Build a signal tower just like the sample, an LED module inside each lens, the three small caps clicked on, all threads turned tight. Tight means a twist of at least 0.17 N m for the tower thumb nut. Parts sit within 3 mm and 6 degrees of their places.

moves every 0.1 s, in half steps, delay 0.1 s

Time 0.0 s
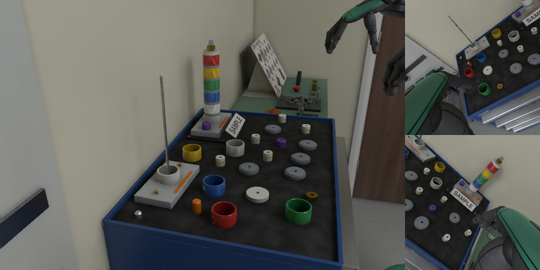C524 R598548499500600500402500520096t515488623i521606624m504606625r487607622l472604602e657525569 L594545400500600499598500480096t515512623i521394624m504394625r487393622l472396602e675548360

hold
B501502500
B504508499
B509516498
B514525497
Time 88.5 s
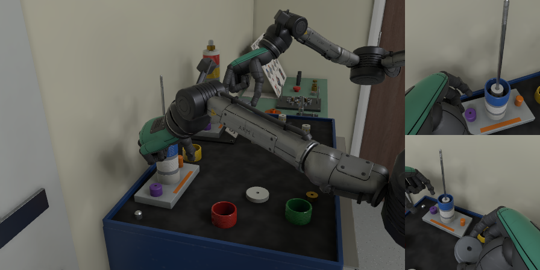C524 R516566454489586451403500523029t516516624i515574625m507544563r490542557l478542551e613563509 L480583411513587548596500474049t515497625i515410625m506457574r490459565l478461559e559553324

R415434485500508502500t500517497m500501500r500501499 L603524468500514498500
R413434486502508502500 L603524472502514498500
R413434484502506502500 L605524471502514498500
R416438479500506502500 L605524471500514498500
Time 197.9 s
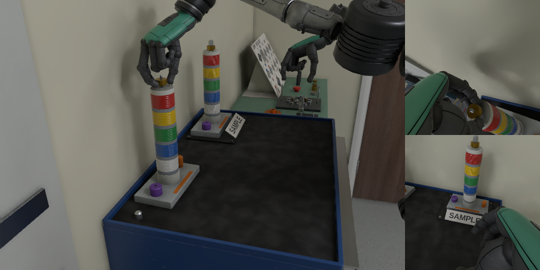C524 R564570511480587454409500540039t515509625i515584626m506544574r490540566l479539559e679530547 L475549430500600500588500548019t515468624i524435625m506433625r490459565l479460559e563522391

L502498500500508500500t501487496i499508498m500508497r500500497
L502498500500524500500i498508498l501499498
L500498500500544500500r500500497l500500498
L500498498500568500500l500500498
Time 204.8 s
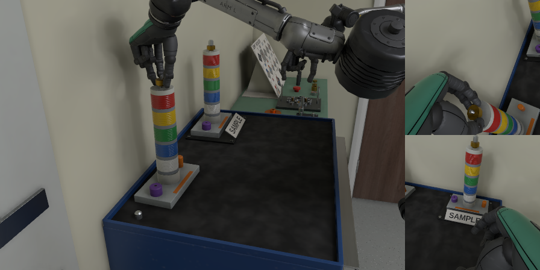C524 R564570511479587454409500540039t515509625i515584626m506544574r490540566l479539559e679530547 L475548429500600500559501419018t516469624i524438626m506436625r490457556l478458551e559527376

L498502498500480500500t500501500i500499500m500499500
L498500498500468500500t500501500i500498500m500499500
L500500500500446500500t500502500i500498500m500498500e498506470
L502500502500426500500t500502500i500498500m500497500
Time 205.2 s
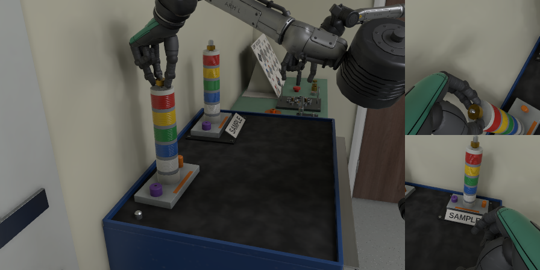C524 R564570511479587454409500540039t515509625i515584626m506544574r490540566l479539559e679530547 L475548429500600500574500433022t516471624i524435626m506434625r490457556l478458551e559529372

L502498502500416500500t500504500i499496500m500497500
L501496504500414502500t500502500
L501498506500414502500t500502500i500496500r500501502l500501501
L501498506500416502500i500498500r500502505l501503503
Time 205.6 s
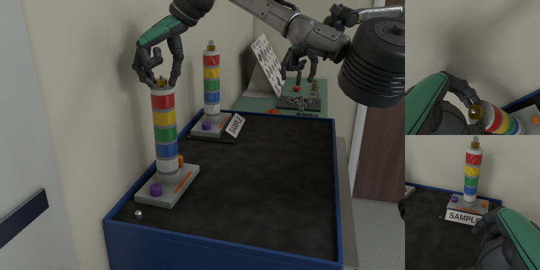C524 R564570511479587454409499540039t515509625i515584626m506544574r490540566l479539559e679530547 L475549429500600500599500489028t516474624i524431626m506431625r490457556l478458551e559528371

L501498504500420500500t500502500r500501504l500501504
L500498502500424500500m500499500r500503504l500501503
L502500502498448500500i500501499r500502504l500499504
L504498501498478500500
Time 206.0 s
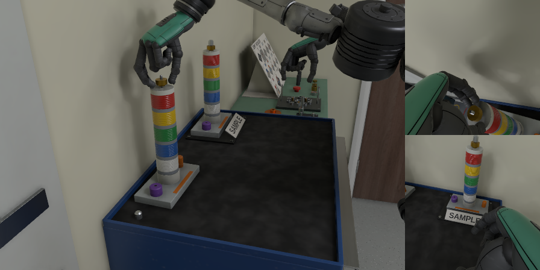C524 R564570511480587454409500540039t515509625i515584626m506544574r490540566l479539559e679530547 L475548430500600501589500545031t515476624i524430626m507430625r490460562l478460555e561523387

Lr500500502
Lr500500502l500500501
hold
hold
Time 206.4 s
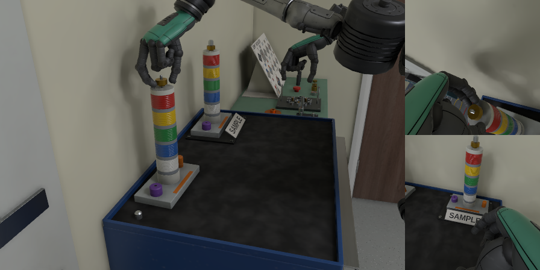C524 R564570511480587454409500540039t515509625i515584626m506544574r490540566l479539559e679530547 L475548429500600500587500550031t515476624i524431625m507430625r490461565l478460558e563522392

L503500504t500497500i500502500m500504500r500499501l501501502
Lt500496500i500503500m500505500
L502500500500502500500i500503500m500505500
L502500500500504500500t499497501i500503501m500499500
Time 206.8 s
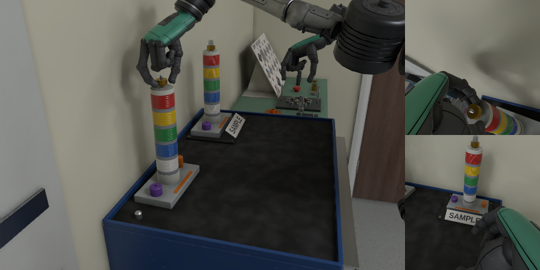C524 R564570512479587454409500540039t515509625i515584626m506544574r490540566l479539559e679530547 L475548430500600500587501549026t516473624i524433625m507432626r490460566l479461560e563522392

L502500500t499497500i500503500
Lt500496500i500502500m500499500
Lt500497499m500503499l500500499
Lt501493498i499504499m500506498r500500498l500500498
Lt501488496i499507498m499508497r500500497l500500497
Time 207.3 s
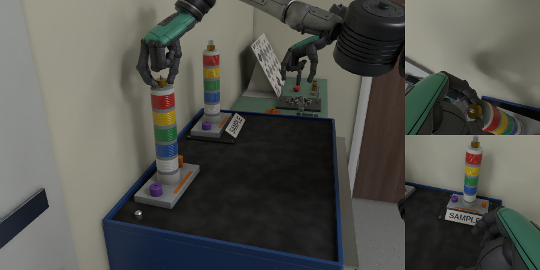C524 R564570511480587454409500540039t515509625i515584626m506544574r490540566l479539559e679530547 L475548430500600500588501548021t515469624i524434626m507432625r490460566l479461559e563523391

Lt501491497m499507498r500500497
L500498500500510500500r500500497l501500498
Re500498500 L502498500500524500500r500500497l501499498e489502461
L502498500500544500500r500500497l501499498
L500500498502566498500r500500497l500500498
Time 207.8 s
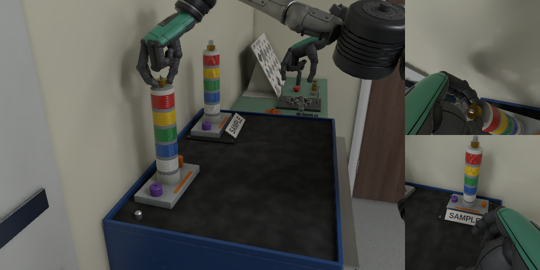C524 R564570511480587454409500540039t515509625i515584626m506544574r490540566l479539559e679530547 L475549430500600499591501541018t516467623i524435625m506434625r490460562l479460556e561523387

L500500498502568498500t499491498r500500497l500500498
L500498498500550500500t499490497m501506498l500500498
L500498498500534500500t499488497i499506499m501507498r500499498l500499498
L500498498502528500500t499489497i499505499m500506498
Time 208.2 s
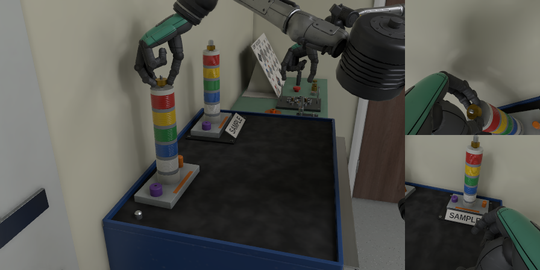C524 R564570511479587454409500540039t515509625i515584626m506544574r490540566l479539559e679530547 L475548429500600500600500497017t516468624i524437625m506435625r491460558l479460553e559527374

L500500498502528500500t498491497i499504499m500505498l500499499
L500500498500530500500r499499499l500499499
L500500498500542498500
L498500498500564498500r499499499
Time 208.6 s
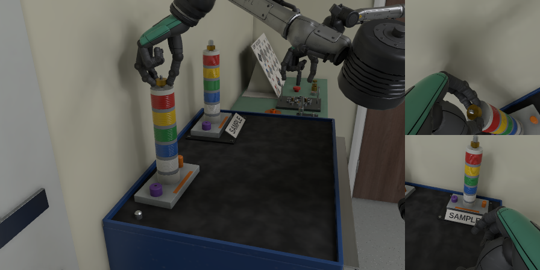C524 R564570511479587454409500540039t515509625i515584626m506544574r490540566l479539559e679530547 L475548429499600500597501475017t516468624i524437625m506435625r490459557l478458551e559529370

L497500496500578498500t499489496r500498499
L497500496500580500500t499486496i499505499m500506498
L497500496500568500500t499485495i499506498m500507498
L498500498500536500500
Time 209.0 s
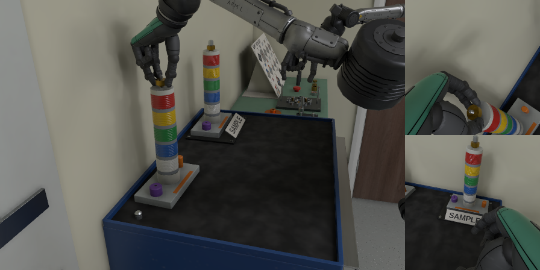C524 R564570511479587454409500540039t515509625i515584626m506544574r490540566l479539559e679530547 L475548429500600500566500425017t516468624i523437625m506435625r490457556l478458551e559527375

L498500498500510500500
hold
hold
L498500498500494500500t499491497i500503499m500504498
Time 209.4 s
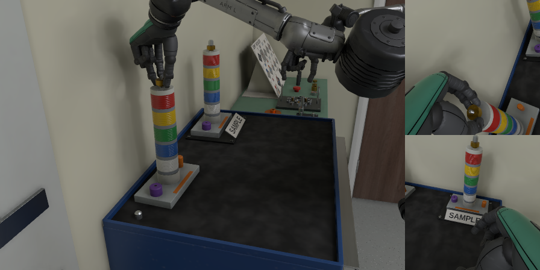C524 R564570511479587454409500540039t515509625i515584626m506544574r490540566l479539559e679530547 L475548429500600500558500419017t516468624i523437625m506435625r490457556l478458551e559526376

L498500498500488500500t500499500i500501500m500501500
L497500496500478500500t500501500i500499500m500499500
L498500498500466500500t500501500i499498500m500499500e498504470
L500500498500444500500t500501500i499498500m500498500
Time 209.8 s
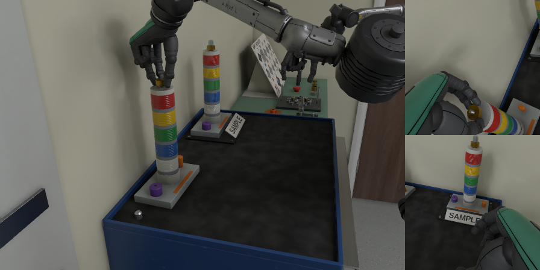C524 R564570512479587454409500540039t515509625i515584626m506544574r490540566l479539559e679530547 L475548429500600501565501424020t516470624i524436625m507434625r490457556l478458551e559528373

L500500500500424500500t500502500i500498500m500497500
L501500504500416500500t500503500i500497500
L503498504500414502500
L503498504500414502500t500502500m500499500r500502502l500501502
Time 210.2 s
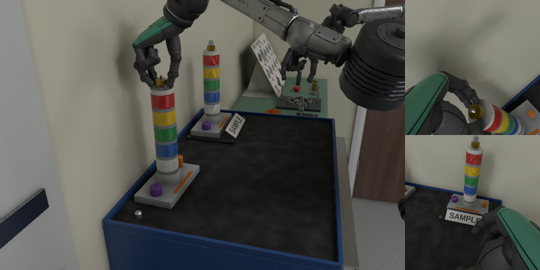C524 R564570511479587454409500540039t515509625i515584626m506544574r490540566l479539559e679530547 L475549429500600500594500465025t516472624i524433625m507431625r490457556l478458551e559528369

L501498504500416500500t500502500i500499500r500501504
L501498504500418500500r500503504l501502505
L503498504498422500500t499502500i500499500r500501506l500501503
L502498502498448500500r500500504
